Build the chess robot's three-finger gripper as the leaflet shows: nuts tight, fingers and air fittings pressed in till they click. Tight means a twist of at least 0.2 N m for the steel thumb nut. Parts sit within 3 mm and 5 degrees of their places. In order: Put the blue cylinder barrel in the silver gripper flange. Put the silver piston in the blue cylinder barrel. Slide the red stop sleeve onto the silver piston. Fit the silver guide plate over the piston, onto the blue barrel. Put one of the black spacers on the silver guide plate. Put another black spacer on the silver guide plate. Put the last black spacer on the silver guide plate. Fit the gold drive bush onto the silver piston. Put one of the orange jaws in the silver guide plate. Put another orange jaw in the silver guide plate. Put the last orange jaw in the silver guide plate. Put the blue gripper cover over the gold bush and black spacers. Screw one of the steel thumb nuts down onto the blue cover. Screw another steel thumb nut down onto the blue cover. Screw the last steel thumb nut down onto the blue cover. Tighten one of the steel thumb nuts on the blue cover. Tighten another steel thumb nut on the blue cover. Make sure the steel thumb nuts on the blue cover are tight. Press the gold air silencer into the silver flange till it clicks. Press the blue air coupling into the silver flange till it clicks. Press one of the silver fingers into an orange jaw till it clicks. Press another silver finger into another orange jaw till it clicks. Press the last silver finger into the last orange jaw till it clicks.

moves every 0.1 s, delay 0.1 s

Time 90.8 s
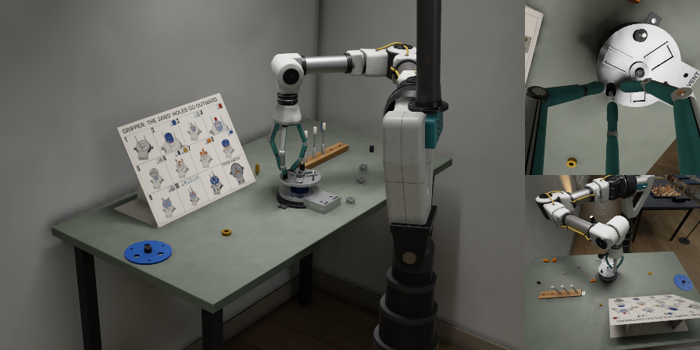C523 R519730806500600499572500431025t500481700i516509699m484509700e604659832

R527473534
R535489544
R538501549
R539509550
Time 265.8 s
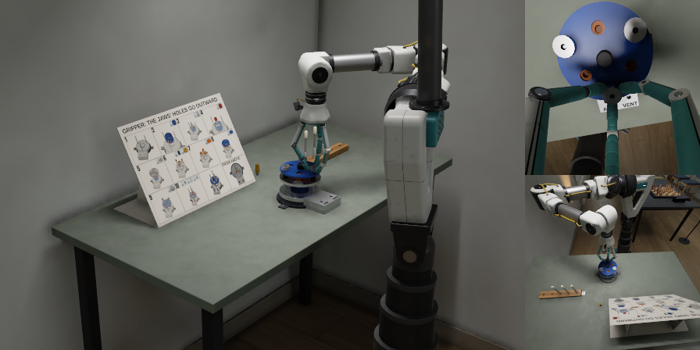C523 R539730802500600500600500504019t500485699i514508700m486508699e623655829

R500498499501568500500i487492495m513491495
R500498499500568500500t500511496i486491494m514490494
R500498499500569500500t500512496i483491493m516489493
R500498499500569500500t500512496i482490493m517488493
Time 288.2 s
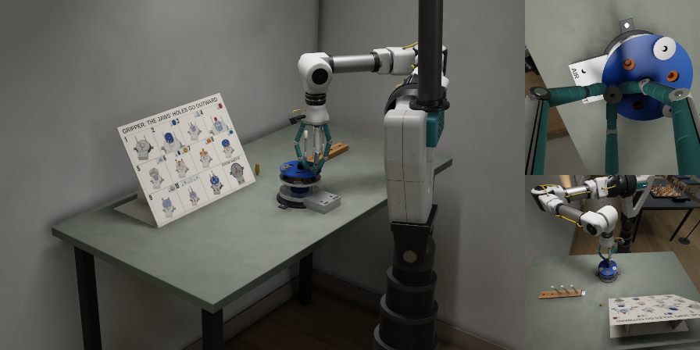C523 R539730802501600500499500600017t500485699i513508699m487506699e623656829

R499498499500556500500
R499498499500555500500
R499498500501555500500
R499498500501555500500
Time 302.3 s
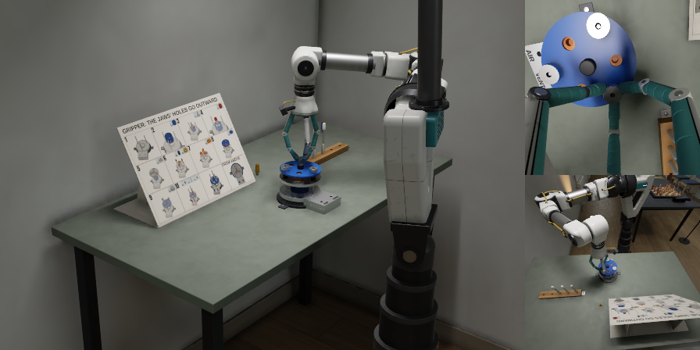C523 R532730822500600500484500599016t500485698i514507699m489509698e620663830

R500497498500506501500
R500497498500506501500
R500497498501506500500i454475472m539467473
R500497498500506500500
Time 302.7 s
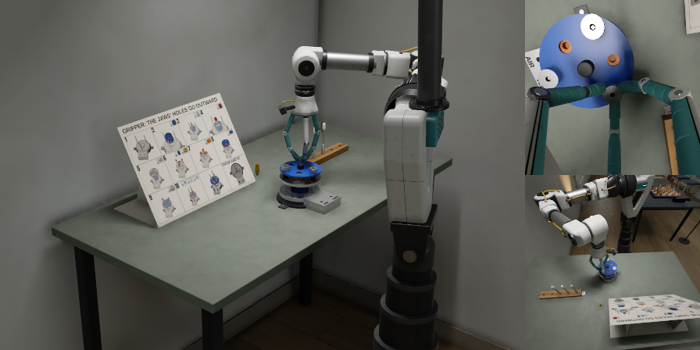C523 R532730822500600500492500600017t500485698i514506699m490510698e621662830

R499497498500506500500
R500497498500506500500i453476472m538465473
R500497498500505500500
R499497498500504500500
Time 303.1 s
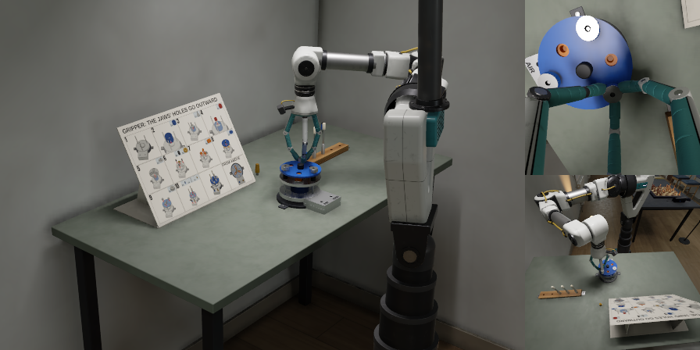C523 R532730822500600500498500600017t500485698i514506699m490509698e620662830

R500497498500504500500i453477472m537464473
hold
R500497498500503500500
R500497498500503500500
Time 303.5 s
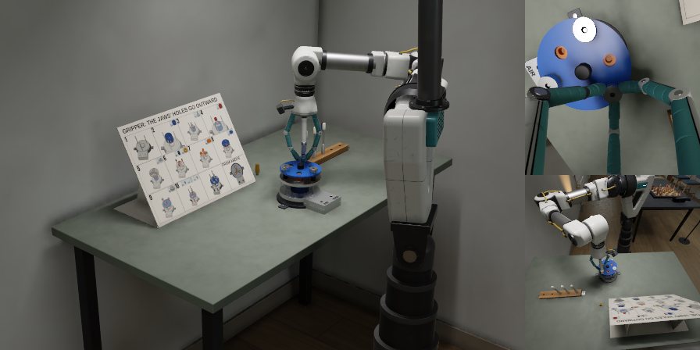C523 R532730822500600500502500600016t500485698i514506699m490509698e620662830

R500497498500504500500
R500497498500504500500i453477472m537463472
R500497498500504500500
R500497498500504500500
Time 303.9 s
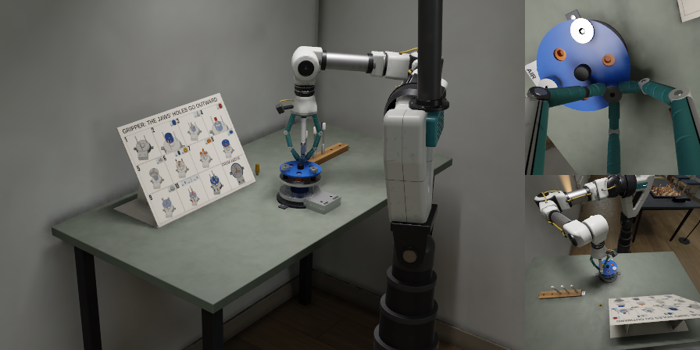C523 R532730822500600500506500600016t500485698i514507699m489509698e620662830

R500497498500505500500
R500497498500505500500
R500497498500505500500i453478472m537463472
R500497498500506500500
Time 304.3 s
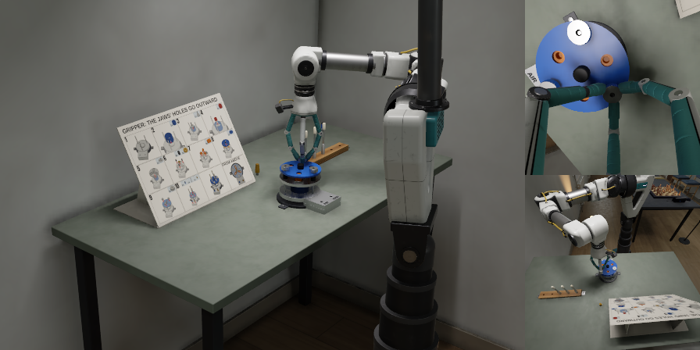C523 R532730822500600500511500599016t500485698i514507698m489509698e620663830

R500497498501506500500
R500497498501506500500i453478473m537462473
R500497498500506501500
R500497498500507501500
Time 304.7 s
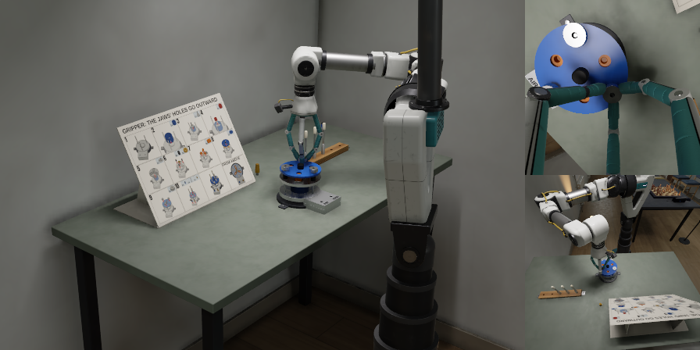C523 R532730822500600500517499599016t500485698i513507698m489508699e620663830

R500497498500511500500
R500497498500514500500i457475474m538464472
R500497498500517500500
R501497498500518500500i462471475m541466472
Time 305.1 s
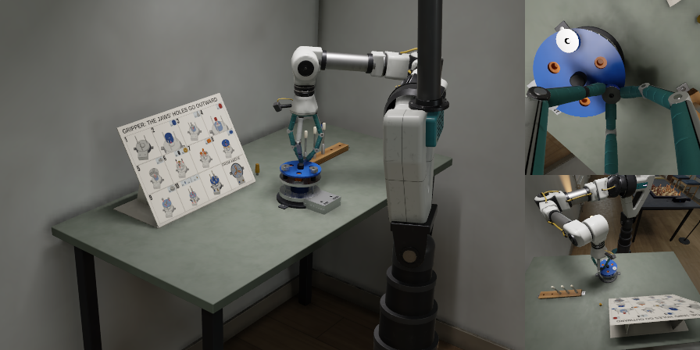C523 R532730822500600500529500596016t500484698i508511698m486505699e620663830

R501497497500519500500
R501497497500519500500i463471475m541468472
R500497497500519500500
R500497497500518500500
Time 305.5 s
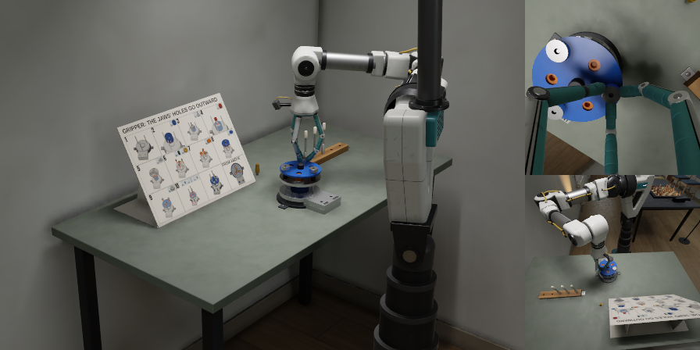C523 R532730822500600500549500587016t500484698i509509698m487505699e620662830

R500497497500515500500i462471475m540468472
R500497497500511500500
R500497497500508500500i463470475
R500497497500507500500
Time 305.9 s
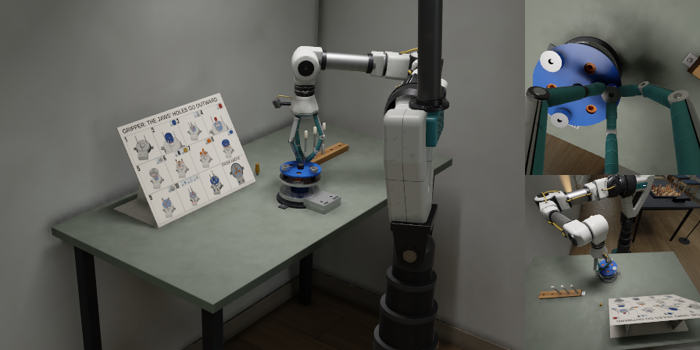C523 R532730822500600500562500578016t500484698i510509698m487506699e620663830

R500497497500506500500
R500497497500506501500
R499497497500506501500t500538483i463470475m539468473
R499497498500507500500
